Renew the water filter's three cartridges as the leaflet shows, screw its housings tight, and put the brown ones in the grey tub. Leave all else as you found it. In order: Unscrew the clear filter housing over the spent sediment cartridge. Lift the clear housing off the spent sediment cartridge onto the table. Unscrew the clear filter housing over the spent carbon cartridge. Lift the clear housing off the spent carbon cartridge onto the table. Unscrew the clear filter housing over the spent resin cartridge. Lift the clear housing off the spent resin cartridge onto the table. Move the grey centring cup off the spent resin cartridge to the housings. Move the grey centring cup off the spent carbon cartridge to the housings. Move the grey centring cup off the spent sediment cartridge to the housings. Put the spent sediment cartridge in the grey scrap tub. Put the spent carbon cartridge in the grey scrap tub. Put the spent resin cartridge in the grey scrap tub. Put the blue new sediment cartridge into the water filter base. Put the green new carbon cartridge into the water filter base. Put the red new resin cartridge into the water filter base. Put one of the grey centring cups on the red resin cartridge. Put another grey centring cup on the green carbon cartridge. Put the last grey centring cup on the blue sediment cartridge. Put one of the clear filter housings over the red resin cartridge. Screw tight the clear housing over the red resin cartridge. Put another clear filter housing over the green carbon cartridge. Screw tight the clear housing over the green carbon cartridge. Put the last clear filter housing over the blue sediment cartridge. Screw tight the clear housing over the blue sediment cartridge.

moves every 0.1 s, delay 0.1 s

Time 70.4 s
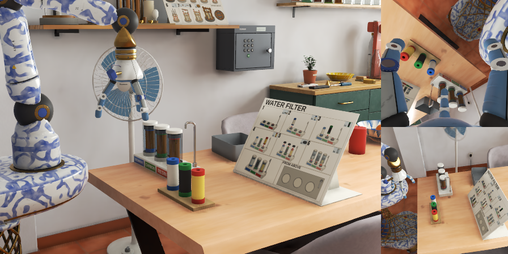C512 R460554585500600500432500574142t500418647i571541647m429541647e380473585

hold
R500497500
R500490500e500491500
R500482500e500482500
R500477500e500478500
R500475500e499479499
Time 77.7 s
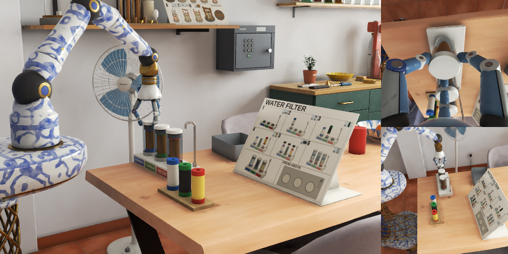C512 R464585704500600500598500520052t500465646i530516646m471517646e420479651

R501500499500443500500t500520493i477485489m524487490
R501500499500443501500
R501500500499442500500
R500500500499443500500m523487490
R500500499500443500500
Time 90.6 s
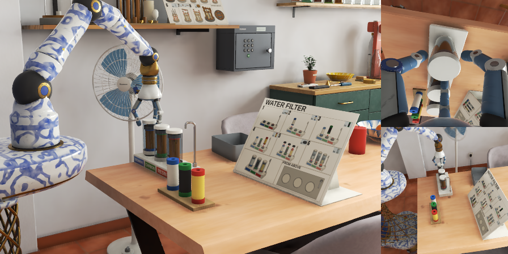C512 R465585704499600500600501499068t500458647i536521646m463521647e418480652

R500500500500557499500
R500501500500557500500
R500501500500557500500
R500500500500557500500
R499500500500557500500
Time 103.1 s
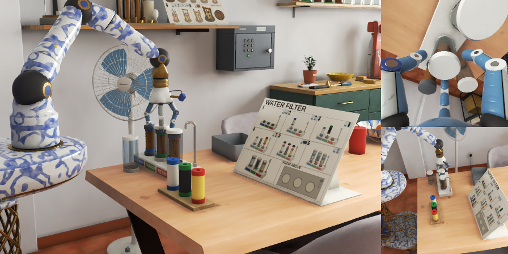C512 R477586685501600501416501445071t500457647i538522647m463522647e412481657

Rt500508498i489494497m511493497
Rt500501500i499499500m501499500
R500499500500499500500t500505499i495497499m505496499
Rt500517495i481489493m519489493
Rt500529489i466480482m534480482
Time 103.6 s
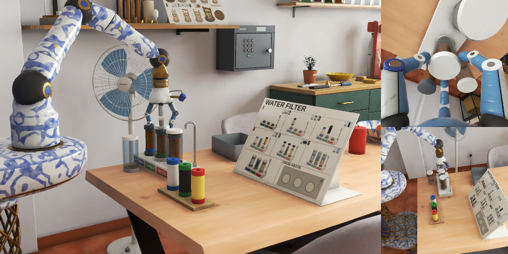C512 R477586685501600501417501444055t500464646i531518647m469518647e412481657

R500499500500495500500t500533485i461477476m539478476
R500499499500475500500t500530487i464479479m536479479
R500499499500454500500t500527489i467479482m534482482
R500499500500444501500t500525490i472479484m535486483
R500499500499442501500t500524491i475479486m534488485
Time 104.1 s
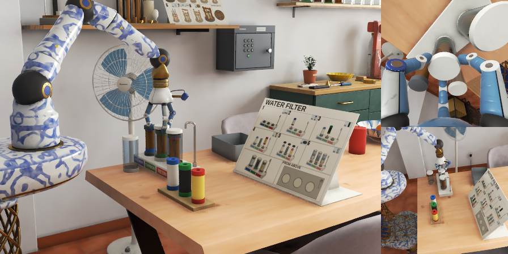C512 R477586685501600501452501412052t500466646i527519646m469514646e415480653

R500499500500442500500t500523492i475481487m532487486
R500499500500442500500t500522492m530487486
R501499499500442500500m529486487
R501499500500443500500t500521492i474483487
R501499500500443500500
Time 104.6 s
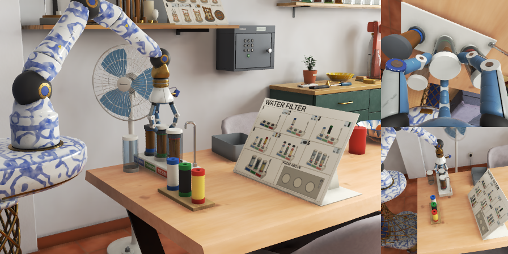C512 R477586685500600501557501418052t500466646i530517646m470517646e421477647

R501499500500442500500
R501500500499443500500
R501500500499443500500
R501499500500443501500
R501500500500442501500
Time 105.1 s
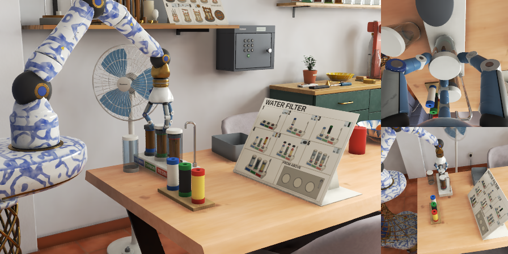C512 R477586685500600500599500514052t500466646i530517646m471517646e427476641

R501500500500442500500
R500500501500443500500
R500500501500443500500
R500500500500443500500
R500500500500443500500
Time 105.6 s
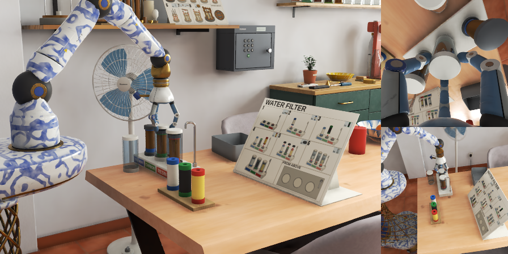C512 R477585685500600500532500595052t500466646i530517646m471517646e432477635

R500500500499443500500
R500500500499442500500
R500500500500442501500
R500500500500443501500
R500500500500443500500
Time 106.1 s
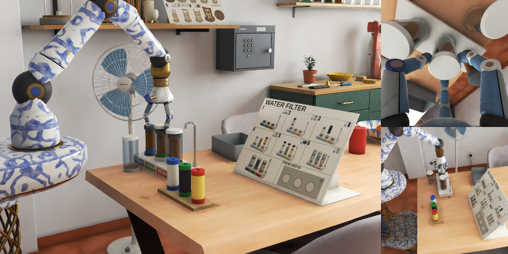C512 R477585685500600499430501571052t500466646i530517646m471517646e438478629

R500500500500443500500t500522492i473482487m528486487
R500500499500443500500
R500500499500443500500
R500500499500443501500
R500500499500443501500
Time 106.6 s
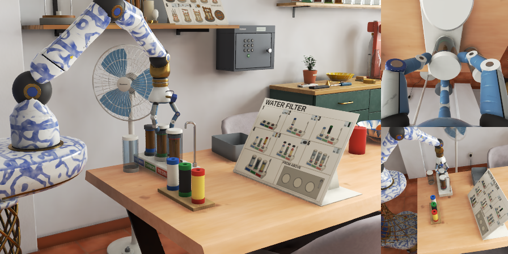C512 R477585685501600500405501470052t500466646i530517646m471517646e444481623

R501500499500447500500
R501500499500467500500
hold
hold
R501500499500500500500
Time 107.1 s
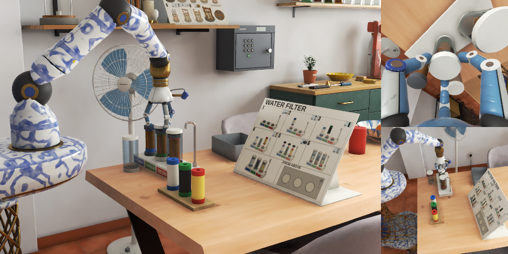C512 R477585685500600501441501419052t500466646i530517646m471517646e447483619

hold
hold
Rt500516495i479487491m522489491
R501500499500502500500t500506499i492495498m508496498
Rt500499500i501500500m499500500
R501500499499502500500t500499500i501501500m499500500
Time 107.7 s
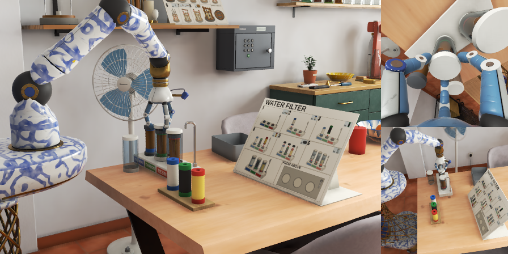C512 R477585685501600501441501420053t500466646i531517646m470518647e447483619

R501500499499503500500t500498500i501501500m499501500
R500501500500508500500t500498500i502501500m499501500
R500500500500527500500t500495500i505503500m495503500
R500500500500547500500t500494500m494503500
R500500501501556500500t500496500
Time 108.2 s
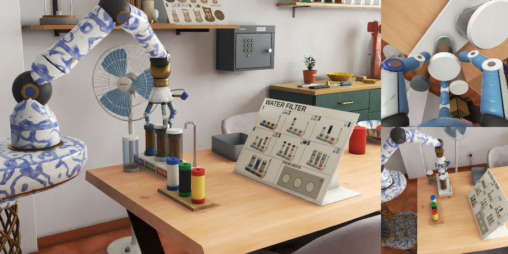C512 R477585685500600500419500441063t500461646i534519646m466520647e445482622

R500499501501557500500m498501500
R499499500500557500500
R500499500500557500500
R500500500500557500500
R500500500500557500500t500499500
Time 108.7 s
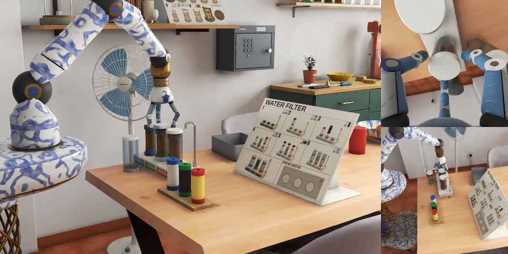C512 R477585685500600500411500545069t500458646i537521646m463522647e438478628

R500500500500557500500
R500499500499557500500
R500499500499557500500
R500500500500557500500
R500500500500556500500
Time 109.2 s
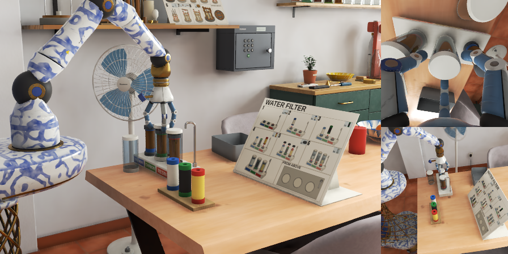C512 R477585685500600499500501600069t500457646i537521646m463522647e432477635

R500500500500556500500
R500500500500557499500
R500500499500557499500
R500499499500557500500
R500499500500557500500
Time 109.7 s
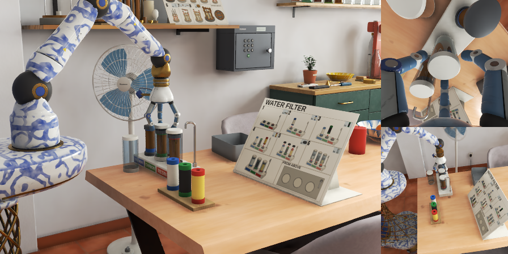C512 R477585685499600500589501546069t500457646i537521646m463522647e427476641

R500500500500557500500
R500500500500557499500
R499500499500557499500
R499500499500557500500
R500500500500557500500
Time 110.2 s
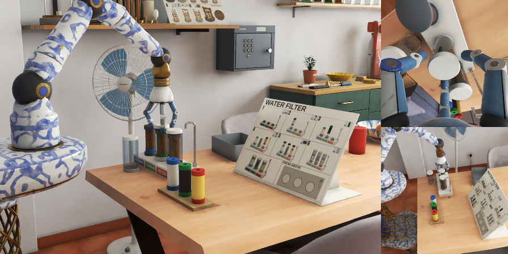C512 R477585685499600500581501442069t500457646i537521646m463522647e421477647

R500499501500557499500
R500499500500557499500
R500500499500556500500
R500500500500556500500
R499500501500557499500e490503510
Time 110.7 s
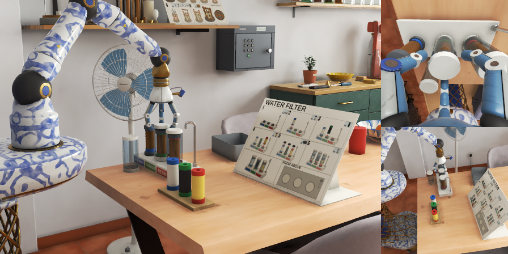C512 R477585685500600501486501401069t500457646i537521646m463522647e416479653

R499500500500557499500
R500500500500553500500
R500500500500533500500
R500500500
hold
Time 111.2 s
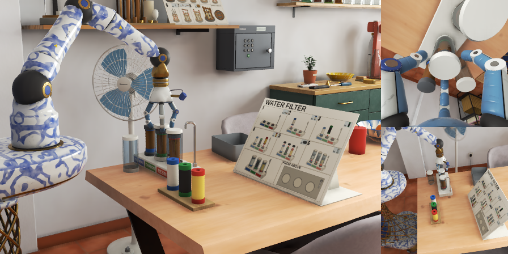C512 R477585685501600501416501445069t500457646i537521646m463522647e412481657

hold
Rt500505500i495498500m505497500
Rt500511500i491495500m509494500
Rt500508499i490494498m511494498
R500499500500499500500t500500501i499500500m501499500
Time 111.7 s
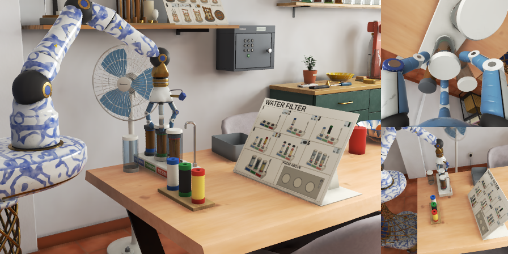C512 R477585685501600500417501445056t500464646i531518646m469518647e412481657

Rt500506499i493496498m508496498
R500499500500495500500t500519494i478487491m522487491
R500500500500475500500t500530488i464479481m536479480
R500500500500454500500t500532485i462478477m538478476
R500499500500444500500t500529487i465479480m536480479
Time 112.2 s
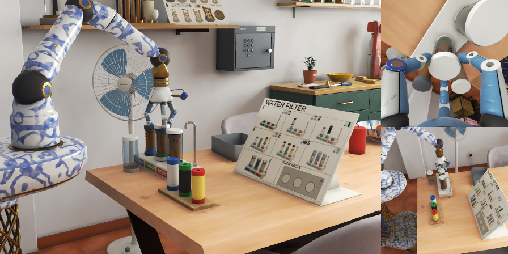C512 R477585685501600500443501418052t500466646i529518646m470516646e414480655

R500499500500442500500t500527489i468480482m534482482
R500499499500443501500t500525490i469480484m533482483
R500499499500443501500t500524491i470481485m532483484
R501499499500443500500i470482485m531483484
R501499499500443500500t500523491
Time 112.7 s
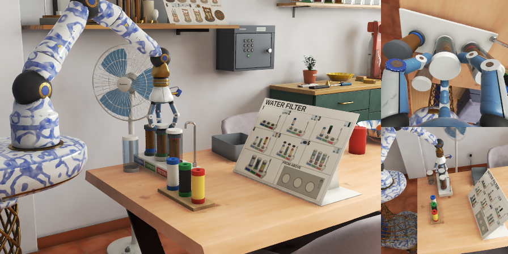C512 R477585685500600501548500412052t500466646i529517646m470517646e420477648

R501499500500442501500
R501499500500442501500i471483486m530483485
R501499500500443500500
R501499500500443500500
R501499500500443500500
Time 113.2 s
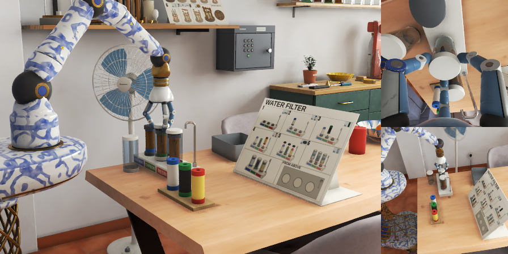C512 R477585685499600500600501503052t500466646i529517646m470516646e426476642

R501499500500443500500
R501500500499442500500
R501500500499442500500
R501500500500443500500
R501500500500443501500
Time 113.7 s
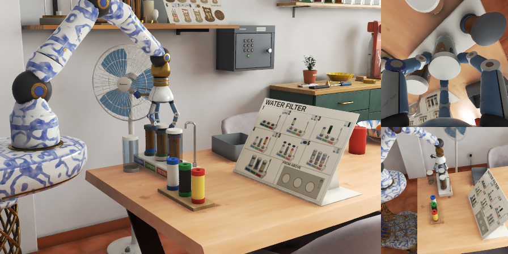C512 R477585685500600500542500591052t500466646i529517646m470516646e431476636

R501500500499443500500
R500500500500443500500
R500500500500443500500
R500500500500443500500
R500500500499443500500
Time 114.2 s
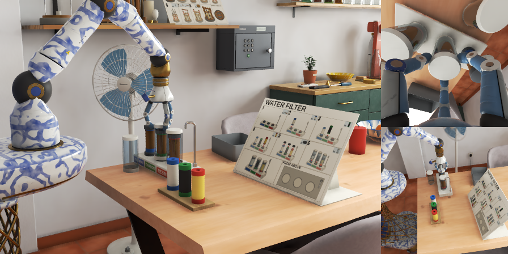C512 R477585685500600500438500579052t500466646i529517646m470517646e436477630

R500500500500443500500
R500500500500443500500
R500500500500442500500
R500500500500442500500i471482485m531485485
R500500500500442500500
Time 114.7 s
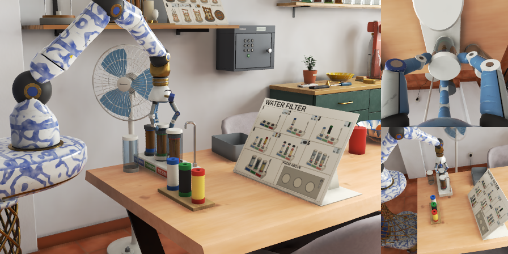C512 R477584685501600500402501480052t500466646i529517646m471517646e443480624

R500500500500443500500
R501500500500447501500
R501500500500467501500
R500500499500489500500
hold
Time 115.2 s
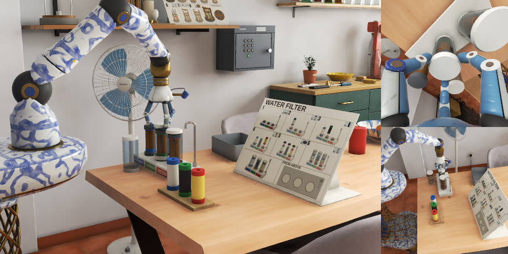C512 R477584685500600500441501420052t500466646i530517646m471517646e447483619

hold
Rt500518494i476487490m523487490
Rt500506499i492495498m508495498
Rt500499500i500500501m499500500
R501500500500501500500t500499500i501501500m499501500
R501500500500503500500t500499500i501501500m499501500
R500501500500508500500t500498500i502501500m499501500
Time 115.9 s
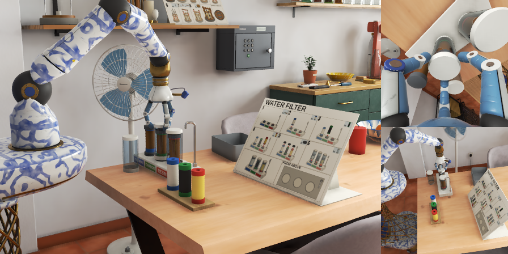C512 R477584685501600500439501421057t500464646i531518646m468519647e447483620

R500501500500527500500t500494500i505503500m495503500
R500500500501547500500t500494500m494503500
R499500501501555500500t500496500
R499500501500557500500m498501500
R500500500500557500500i501501500
